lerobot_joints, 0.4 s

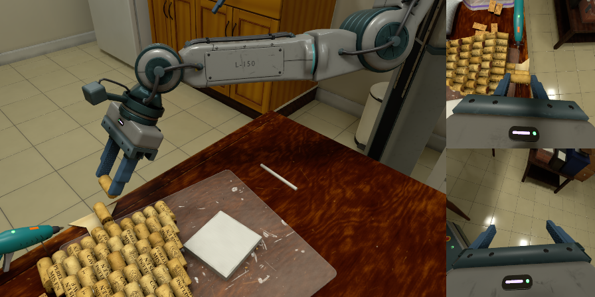R joints 5 17 106 41 -73 120, 583 -252 185, 54 41 -73, 81 -50 32, 110. L joints 26 21 61 1 -60 -148, 706 522 90, 44 33 -83, 61 -80 0, 43. Torso joints 885. Camera 525 933 485, -2 -78 -62, -100 1 2
{"right_j1.pos": 4.7, "right_j2.pos": 17.1, "right_j3.pos": 105.5, "right_j4.pos": 40.7, "right_j5.pos": -72.6, "right_j6.pos": 120.3, "right_grip.pos": 100, "left_j1.pos": 26.5, "left_j2.pos": 20.6, "left_j3.pos": 61.1, "left_j4.pos": 1.2, "left_j5.pos": -59.7, "left_j6.pos": -147.7, "left_grip.pos": 39, "t1.pos": 885.4}

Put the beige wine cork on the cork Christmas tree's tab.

{"right_j1.pos": 4.6, "right_j2.pos": 17.2, "right_j3.pos": 105.7, "right_j4.pos": 40.7, "right_j5.pos": -72.5, "right_j6.pos": 120.3, "right_grip.pos": 100, "left_j1.pos": 33.4, "left_j2.pos": 19.9, "left_j3.pos": 47.4, "left_j4.pos": 0.7, "left_j5.pos": -51.1, "left_j6.pos": -151.4, "left_grip.pos": 32, "t1.pos": 885.4}
